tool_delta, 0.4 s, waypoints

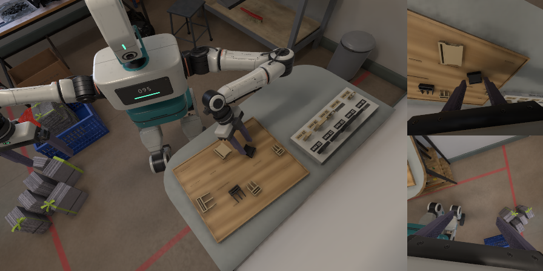R -589 602 289, 0 100 0, -97 0 -23, 128. L 84 782 387, 44 87 -23, 47 0 89, 53. Base. Camera 833, -9 87 49, 99 11 0

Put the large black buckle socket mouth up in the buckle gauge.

R500500500 L512500521500500500500 B500500500
